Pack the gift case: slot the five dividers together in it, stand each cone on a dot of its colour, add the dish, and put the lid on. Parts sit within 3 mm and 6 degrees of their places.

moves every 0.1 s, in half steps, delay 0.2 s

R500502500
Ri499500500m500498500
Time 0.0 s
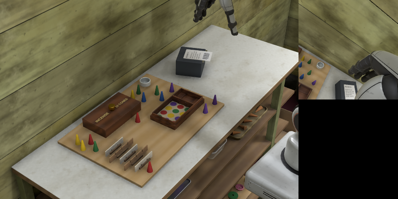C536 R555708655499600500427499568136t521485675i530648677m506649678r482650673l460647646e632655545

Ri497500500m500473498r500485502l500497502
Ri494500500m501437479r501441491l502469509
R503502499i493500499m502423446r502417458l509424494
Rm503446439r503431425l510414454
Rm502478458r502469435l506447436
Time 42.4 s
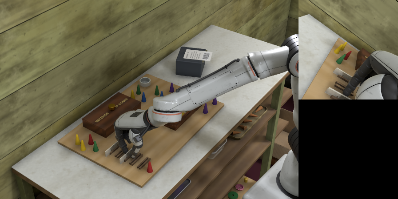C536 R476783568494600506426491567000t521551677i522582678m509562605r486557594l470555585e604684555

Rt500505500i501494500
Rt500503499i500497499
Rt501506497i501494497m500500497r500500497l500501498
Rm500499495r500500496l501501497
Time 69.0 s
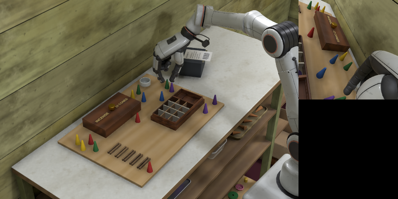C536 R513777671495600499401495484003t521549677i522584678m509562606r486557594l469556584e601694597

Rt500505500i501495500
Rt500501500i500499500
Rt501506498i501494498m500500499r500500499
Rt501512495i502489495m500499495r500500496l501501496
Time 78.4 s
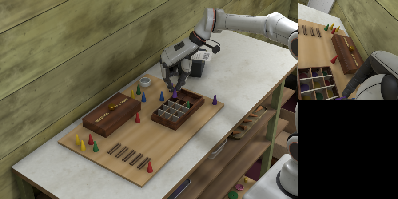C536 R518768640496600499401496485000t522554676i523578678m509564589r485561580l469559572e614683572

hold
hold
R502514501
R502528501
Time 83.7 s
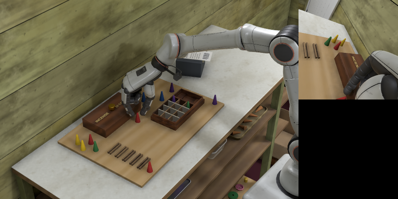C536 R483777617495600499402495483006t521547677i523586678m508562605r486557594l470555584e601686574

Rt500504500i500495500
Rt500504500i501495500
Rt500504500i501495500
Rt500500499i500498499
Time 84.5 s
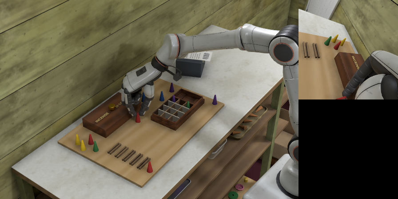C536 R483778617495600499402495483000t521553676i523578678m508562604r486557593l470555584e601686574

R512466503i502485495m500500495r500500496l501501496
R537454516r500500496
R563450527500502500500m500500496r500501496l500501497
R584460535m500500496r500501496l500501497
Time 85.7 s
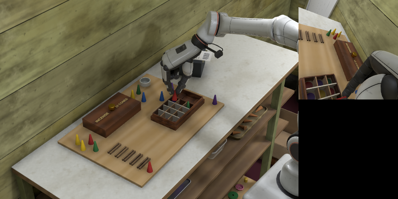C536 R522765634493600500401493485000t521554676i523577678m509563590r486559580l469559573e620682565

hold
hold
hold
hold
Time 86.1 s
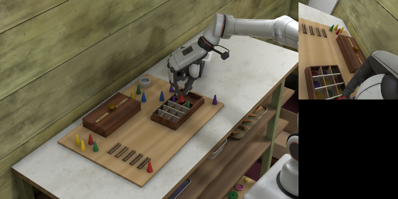C536 R525768635494600500401494485000t521554676i523577678m509565589r486561580l469559572e620682565

R502516501
R502530501
R500532500
R501526498
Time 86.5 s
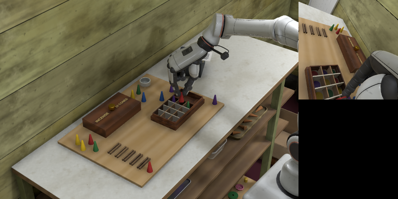C536 R525770635495600500401495485000t521554676i523577678m509565589r486561580l469559572e619682566

R501516498
hold
hold
hold
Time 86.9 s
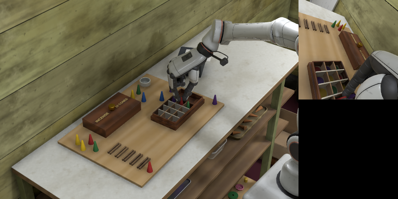C536 R525775635495600500401495485000t521554676i523577678m509565589r486561580l469559572e619682567

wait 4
R500502500t501508498i501492498
R500504500t499500500i500499500
Rt500499500i500501500
Rt500499500i500502500
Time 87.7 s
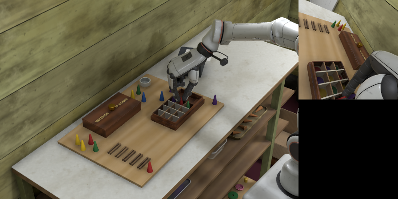C536 R525775635495600500401495485000t521553677i523578679m509564589r486561580l469559572e619682567

Rt501499499i500502499
Rt501498500i500503500
Rt500495500i499507500m500498506r500497504l501498505
Ri499506500m500499505r500496505l500498505
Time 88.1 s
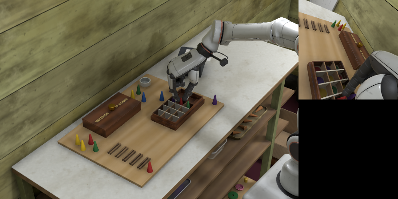C536 R525775635495600500401495485000t521551676i523580678m509564589r486561580l469559572e619682567

Rt500498500i499503500m500498510r500499507l501497508
R501498498t500499500i499502500m500500506r500499505l500499505
R500484500m499502506l500500504
R491468504m499500503r500500503l501500502
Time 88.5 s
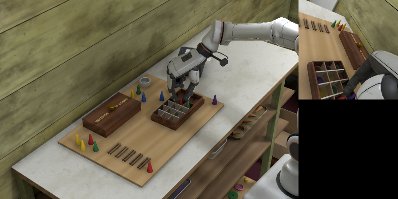C536 R524774635495600500401495485006t521547677i522586678m509562599r486558588l469556580e619682567

R460466515m500500503r500500503l501500502
R428476529m500500503r500500503l501500502
R410492536m500500503r500500503l500500502
R400502540500498500500r500500503
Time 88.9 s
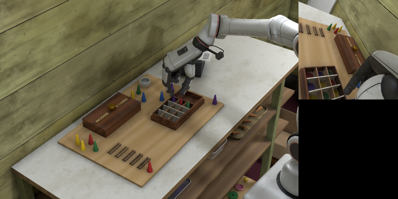C536 R513768640495600499401495485007t521547677i522587678m509563603r486557591l470556583e615683571

R400508540m500499502l501499501
R400510540l501499501
R403510539
R411508534
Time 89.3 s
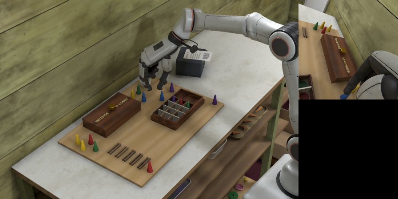C536 R494769647497600499401497484007t521547677i522587678m509562605r486557594l470555584e599690585

R432506526
R455506517
R479502508502500504500
R495502504
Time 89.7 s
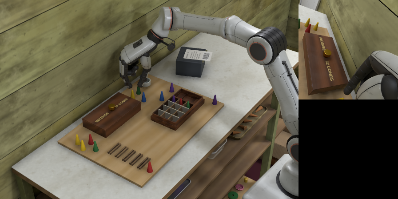C536 R479770653496600499401496484007t521547677i522587678m509562606r486557594l470555585e588699594

hold
hold
R503514499
R503528499499500502500
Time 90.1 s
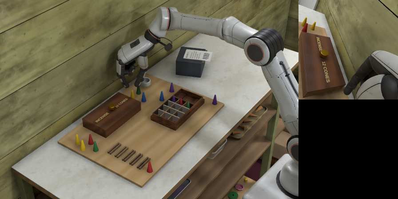C536 R478770654495600499401495484007t521547677i522587678m509562606r486557594l470555585e587699594

R503534499
R504530500
R503518499
hold
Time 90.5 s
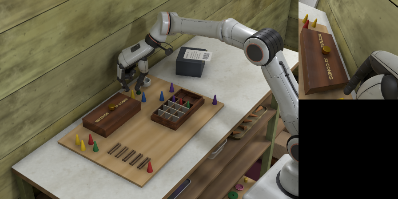C536 R478777654495600499401495484007t521547677i522587678m509562606r486557594l470555585e587699595

hold
R503502499
Rt500503500i500497500
Rt500505500i501494500
R503502499
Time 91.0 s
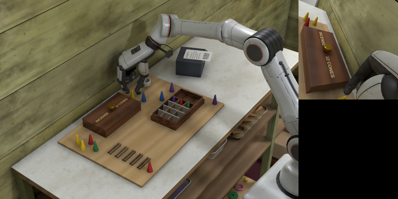C536 R478777654495600499401495484004t521548677i522585678m509562606r486557594l470555585e587700595

Rt500505500i501494500
Rt500504500i501494500
Rt500504500i501494500
Rt500503499i500496499
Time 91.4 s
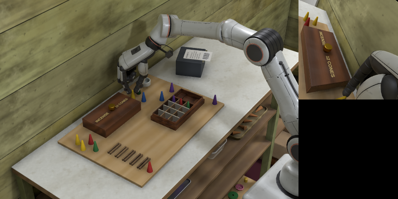C536 R478778654495600499401495484000t521553677i523580679m509562606r486557594l470555585e587700595

Rt501509497i501491496m500500497r500500497l500501497
Rt501515495i502485494m500499495r500500496l501500496
Rt502516494i503484494r500500496l501501496
R503498499t502517494i503484494m500500495r500500496l501501496
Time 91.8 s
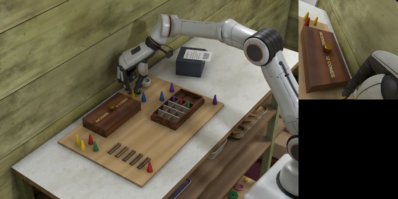C536 R478778654495600499401495484000t521554676i523578678m509562602r486557590l470556582e587700595

R503482499t502516495m500500495r499500496
R507460497r499500496l500501497
R523438486m500500496r500501496l500501497
R542428474m500500496r500501496l500501497
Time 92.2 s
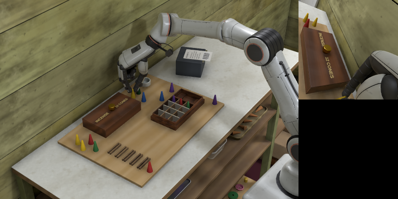C536 R478774653495600499401495484000t521554676i523578678m509562597r486557586l470557578e588699594

R567448459
R586476447500500500500m500500496r500501497l500501497
R592496442
R593506440m500501497r499502498l500501498
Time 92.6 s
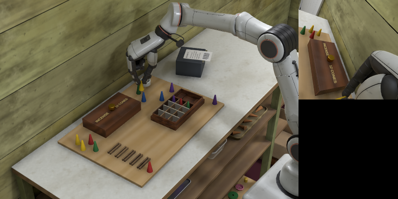C536 R492762645494600500401494484000t521554676i523578678m509562593r486558582l469558574e600689583

R595512441
R595512441m500502498r499502498
R591514443
R584516448498500496500
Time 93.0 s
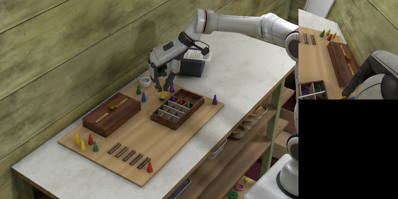C536 R515764631493600500401493484000t521554676i523578678m509564589r485560580l469559573e616682568

R564520462
R541522476
R519518488497500498500
hold
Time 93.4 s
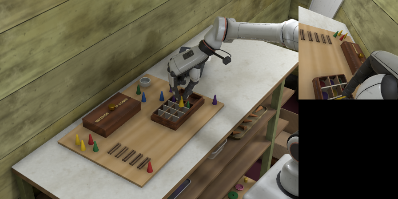C536 R526767624493600500401494484000t521554676i523578678m509564589r485560579l469559572e626681557

hold
hold
R502516501
R502528501
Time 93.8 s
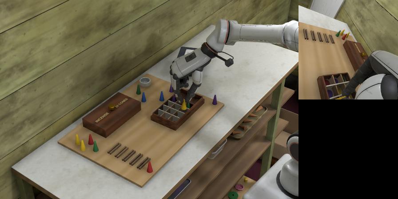C536 R527768624494600499401494485000t521554676i523578678m509564589r485560579l469559572e626681557

R502532501
R502528501
R501516498
R501506498
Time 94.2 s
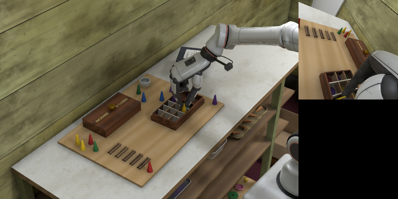C536 R527774624494600499401494485000t521554676i523578678m509564589r485560579l469559572e624681559

hold
R502502501
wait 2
Rt501508497i501492497
Rt501500500i500499500
R500504500t500499500i500501500
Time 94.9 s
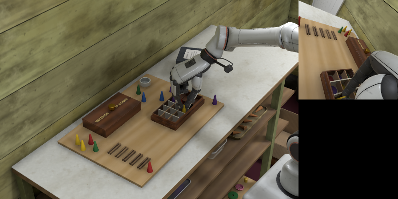C536 R527775624494600499401494485000t521554676i523578678m509564589r485560579l469559572e624681559

Rt500499500i500502500
Rt500498500i500502500
R503500499t500498500i500503500
Rt500495500i499505500m500498506r500500504l501497503
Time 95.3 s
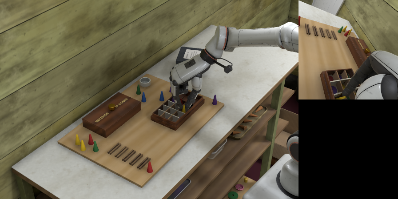C536 R526775624494600499401494485000t521552677i523580678m509564589r485560579l469559572e624681559

Rt500497500m500499506r500498505l500498504
Rt500498500m500498511r500497510l501497508
R500500500t500499500i499502500m500500506l501500505
R502486501m500501506r500500505l501500503
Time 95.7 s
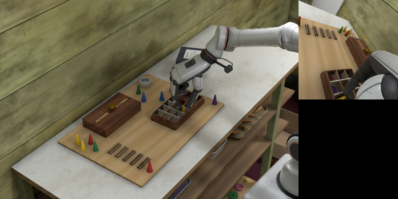C536 R527775624494600499401494485004t521548677i523585679m509562596r486558585l469557577e624681559

R501470506t500499500m500500503r500500503l501500502
R495460527t500499500m499500503r500500503l500500502
R488460554m499500503l500500502
R482478578m500500503r500500502l500500502
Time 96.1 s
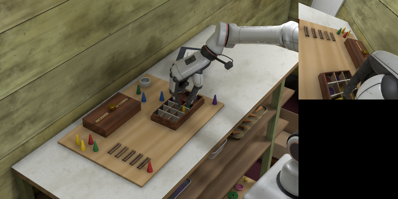C536 R526769626494600499401494485006t521547677i522586679m509562602r486557592l469556582e624681559

R479500591
R478514597501498498500l501499502
R479516595
R482516587
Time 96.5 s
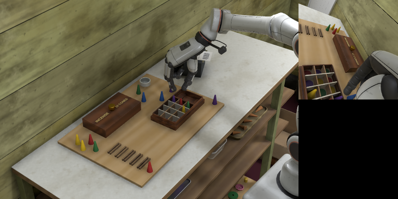C536 R521767648495600499401495484006t521547677i522586679m509562605r486557594l470556584e614684574

R483514581502500501500
R487512563
R492508540502500501500
R497504520
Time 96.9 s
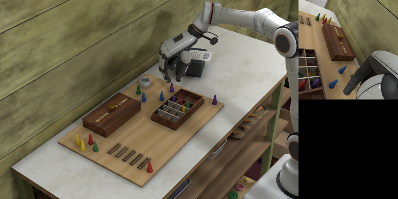C536 R518770663496600498402495483006t521547677i522586679m509562605r486557594l470555585e606689588

hold
hold
hold
R501514498
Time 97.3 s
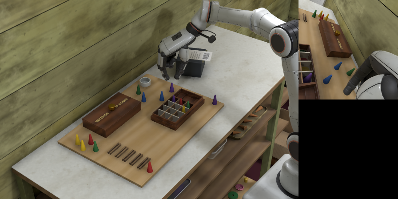C536 R517770665495600499402495483006t521547677i522586679m509562605r486557594l470555585e606690590

R501530498
R502536497
R502532497
R501518498
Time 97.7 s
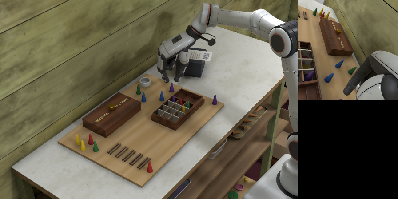C536 R517775665495600499402495483006t521547677i522586679m509562605r486557594l470555585e605691591

hold
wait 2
R501502498t500505500i501494500
hold
Rt500505500i501493500
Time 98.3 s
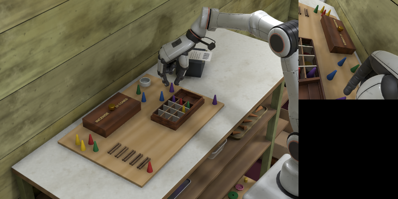C536 R517777665495600499402495483006t521547677i522586679m509562605r486557594l470555585e605691591

R503502499t500504500i501493500
Rt500504500i501494500
Rt500501500i500497499
Rt500506498i501492497m500500499r500500498l500500499
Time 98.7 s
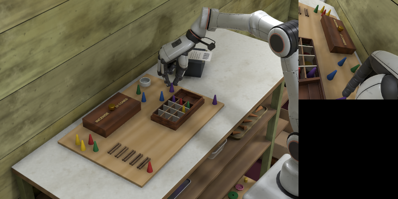C536 R517777665495600499402495483000t521552677i523579679m509562605r486557594l470555585e605691591

Rt501513495i502486494m500499495r500500496l501500496
Rt502517494i503483493r500500496l501501496
R501498498i503484494m500500495r500500496l501501496
R501484498i503483494m500500495r500500496l501501496
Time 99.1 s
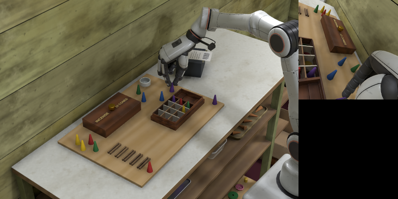C536 R517778665495600499402495483000t521553676i523577678m509561601r486557590l470556581e605691591

R501468494r500501496
R504448474m500500496r500501496l500501497
R506440452m500500496r500501496l500501497
R506448429
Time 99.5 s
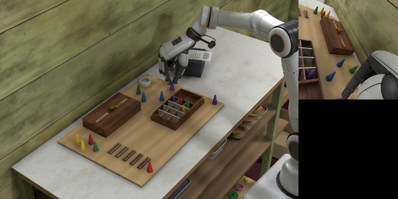C536 R517773664495600499402495483000t522553676i523577678m509562596r486558586l470557577e607689588

R507466413m500500496r500501496l500501497
R509478402500502500500
R511488399m500501497r499501497l500501498
R511492399m500502498r499502498l500501499
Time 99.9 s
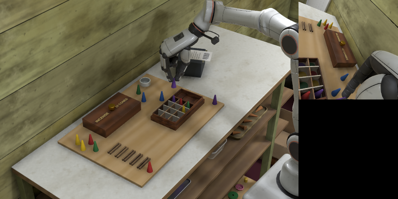C536 R519763648495600500401495484000t522553676i523577678m509562592r486559582l469558574e614683573

R510498403
R510512407
R509526424
R506534452
